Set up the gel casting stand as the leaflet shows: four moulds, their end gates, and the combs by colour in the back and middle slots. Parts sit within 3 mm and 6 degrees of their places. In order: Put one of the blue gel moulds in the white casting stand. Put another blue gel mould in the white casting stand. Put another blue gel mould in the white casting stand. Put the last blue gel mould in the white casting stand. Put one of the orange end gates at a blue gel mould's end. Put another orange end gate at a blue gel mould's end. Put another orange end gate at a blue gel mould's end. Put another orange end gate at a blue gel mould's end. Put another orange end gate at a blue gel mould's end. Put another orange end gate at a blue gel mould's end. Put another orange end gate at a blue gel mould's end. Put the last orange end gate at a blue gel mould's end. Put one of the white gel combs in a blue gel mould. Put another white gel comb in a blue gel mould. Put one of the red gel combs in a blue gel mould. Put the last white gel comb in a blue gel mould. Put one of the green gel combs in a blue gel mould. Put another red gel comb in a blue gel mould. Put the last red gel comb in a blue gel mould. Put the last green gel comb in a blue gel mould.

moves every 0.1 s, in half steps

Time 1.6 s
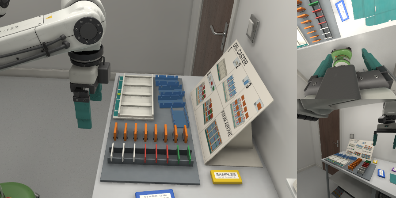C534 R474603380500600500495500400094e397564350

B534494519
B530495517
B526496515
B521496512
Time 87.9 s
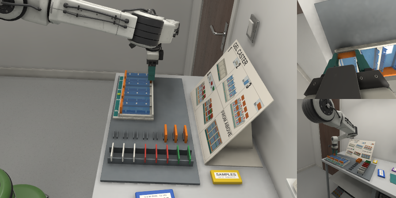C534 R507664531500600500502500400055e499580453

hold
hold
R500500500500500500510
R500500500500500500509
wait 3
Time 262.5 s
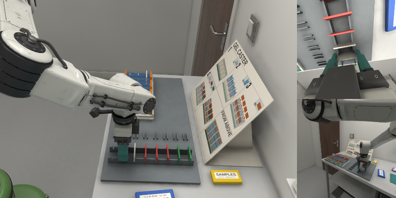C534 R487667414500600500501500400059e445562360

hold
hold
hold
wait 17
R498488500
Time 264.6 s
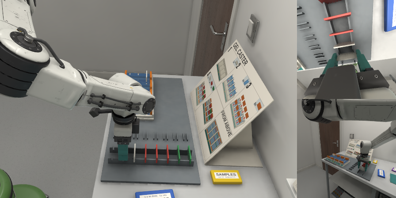C534 R487666414500600501501501400059e444562359

R498496501
hold
hold
hold
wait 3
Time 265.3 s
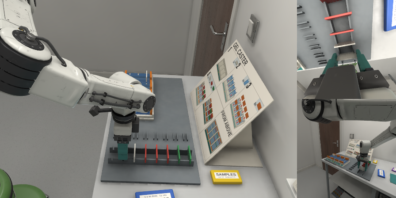C534 R487666414500600500501500400059e445561359

R500498500
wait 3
R500468500
R499440504
R501438519
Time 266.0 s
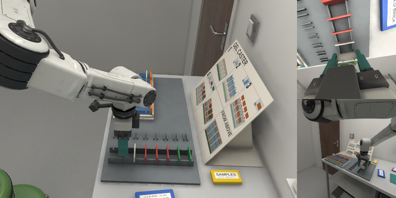C534 R487660414500600500501500400059e444557359

R506458541
R510476573e554508524
R514488599
R514496613
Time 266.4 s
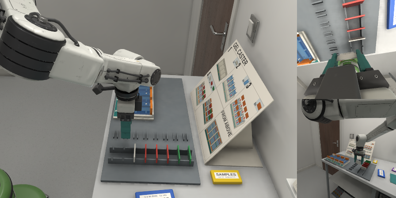C534 R489654428500600500501500400059e454556364

R514500615
R512500615
R512498615
R510498614e582532581
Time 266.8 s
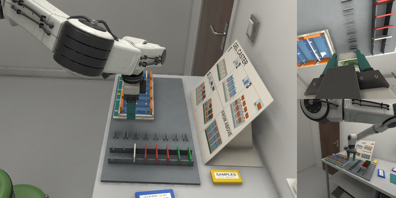C534 R491654451500600500501500400059e473562378

R510500614e577534588
R508500614e571530593
R508498614e565526599
R506498613
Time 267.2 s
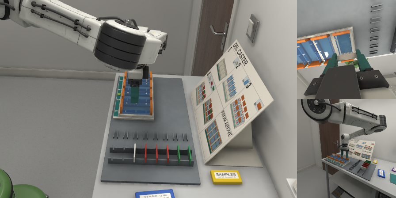C534 R493654475500600500501500400059e488568398

R506500613
R506500613
R504498614
R504498614
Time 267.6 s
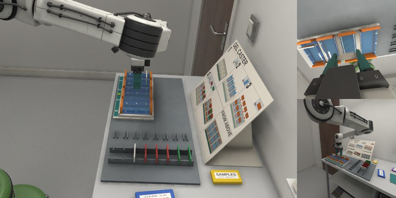C534 R493654499500600500501500400059e498571420

R502500614
R500500614e513520609
R499502609
R500512589
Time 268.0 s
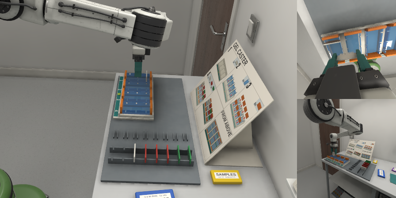C534 R493654522500600499501499400059e501575443

R501518562
R500514531
R499504510
hold
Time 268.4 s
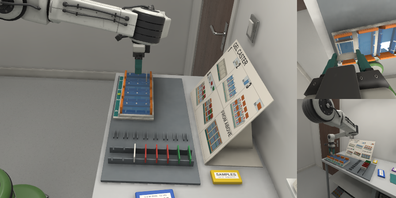C534 R493657531500600500501500400059e500577451

hold
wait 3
R500514502
R500528502498500500500
R498534501
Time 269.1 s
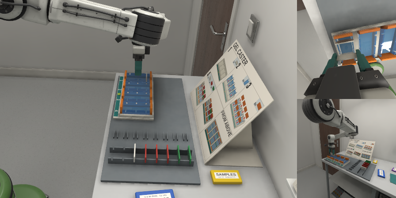C534 R493659531500600500501500400059e500578452

R496528499
R498520500
R500512500
R502506500
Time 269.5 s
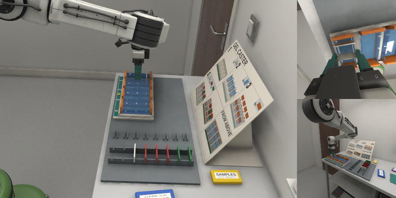C534 R493664531500600499501499400059e499581453

R502502500
R500504500
R498508500
R498510500
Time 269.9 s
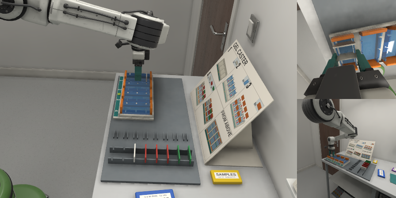C534 R493665531500600499501499400059e499581453

R500508500
hold
hold
hold
R500500500500500500510
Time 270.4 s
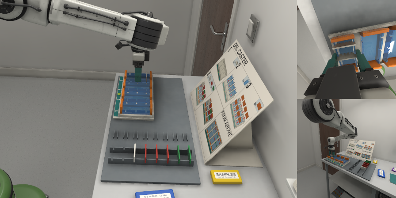C534 R493667531500600499501499400059e499582453

R500500500500500500507
hold
hold
hold
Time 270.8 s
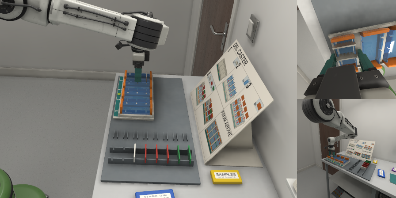C534 R493667531500600499501499400069e499582453

hold
hold
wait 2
R498462500
R501430496500500500506
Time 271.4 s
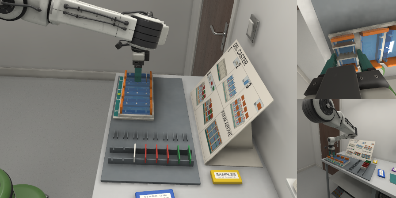C534 R493664531500600499501499400066e499581453

R507436479
R513468456
R520490429
R527496410
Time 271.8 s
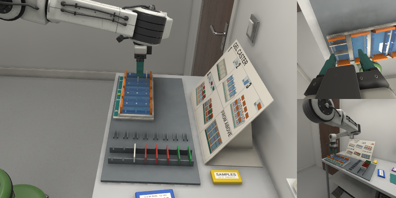C534 R496656523501600499501499400072e501574444

R528498400e491494399
R526498397e485496399
R522500396
R520500396
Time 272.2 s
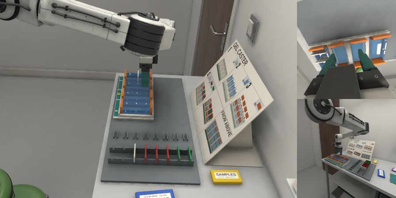C534 R502655502500600499502499400072e498573423

R519500395
R517500395
R513500394
R510498395
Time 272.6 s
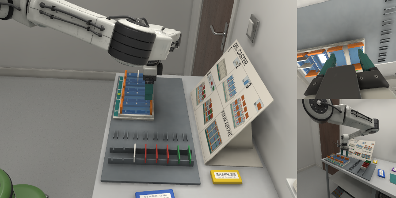C534 R505655480500600499502499400072e491569403

R508498395
R506500394e445488418
R504500394e438490418
R500500395
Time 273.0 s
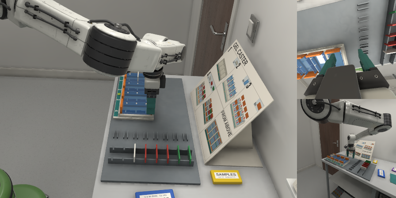C534 R507655458500600499502499400072e480567386

R498498394
R496498396
R494500395
R490502394502502500500
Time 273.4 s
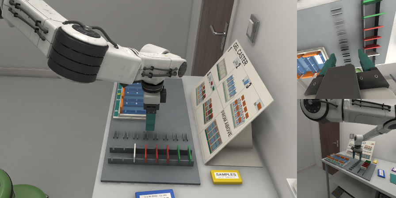C534 R507655436500600499502499400072e467563373

R490506394
R486514401500500500500e430500457
R490528427e455514476
R492536457e472522487
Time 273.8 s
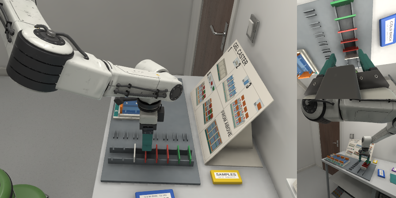C534 R505659417500600500501500400072e453563364

R497526481
hold
hold
hold
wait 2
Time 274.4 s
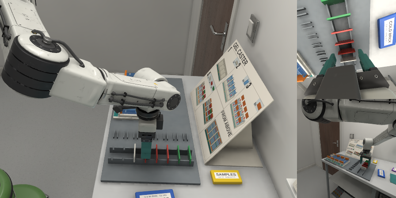C534 R504662414500600500501500400072e452565363

R502520500
R502538500
R500540502
R498528500
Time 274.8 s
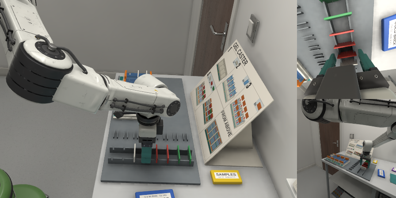C534 R504668414500600500501500400072e453568364

R500516500
hold
hold
R498498500500500500477
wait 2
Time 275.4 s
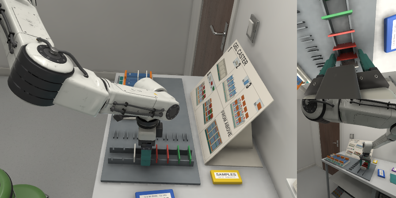C534 R504670414500600500501500400072e453570364

hold
hold
hold
hold
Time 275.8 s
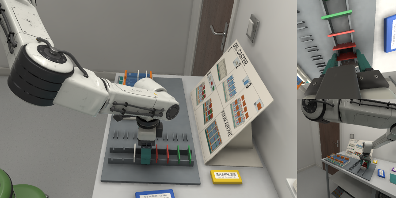C534 R504670414500600500501500400059e453570364

hold
R500494500
R500490500
R500488500
R502486500
hold
hold
R500488500500500500500
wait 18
R500488500
hold
hold
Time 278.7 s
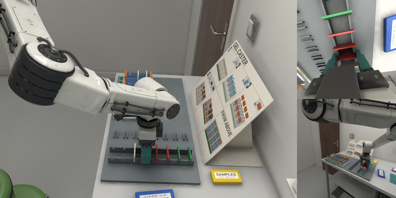C534 R504669414500600500501500400059e453569364

hold
hold
hold
hold
hold
hold
hold
hold
hold
hold
hold
hold
hold
hold
hold
hold
hold
hold
hold
hold
hold
hold
hold
hold
hold
hold
hold
hold
hold
hold
hold
R500488500
hold
hold
hold
hold
hold
hold
hold
hold
hold
hold
hold
hold
hold
hold
hold
hold
hold
hold
hold
hold
hold
hold
hold
hold
hold
hold
hold
hold
hold
R500488500
hold
hold
hold
hold
hold
hold
hold
hold
hold
hold
hold
hold
hold
hold
hold
hold
hold
hold
hold
hold
hold
hold
hold
R500488502
hold
hold
hold
R500488500
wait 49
